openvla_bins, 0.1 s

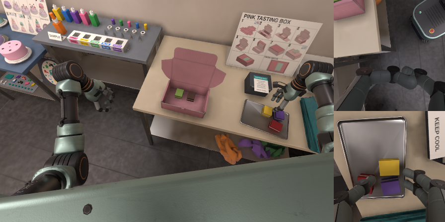R 551 -34 768, 0 49 87, 41 -79 45, 49, tips 0 -34 146, 12 32 147, -12 32 146. L -257 -41 718, 34 38 86, -41 88 -23, 5, tips 0 30 138, 12 22 98, -12 -6 141. Base. Camera 747, 0 -49 -87

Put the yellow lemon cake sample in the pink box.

127 133 137 128 128 128 111 128 124 128 128 132 128 128 132 129 128 128 128 128 128 128 9 128 128 128 128 128 128 128 128 128 128 128 128
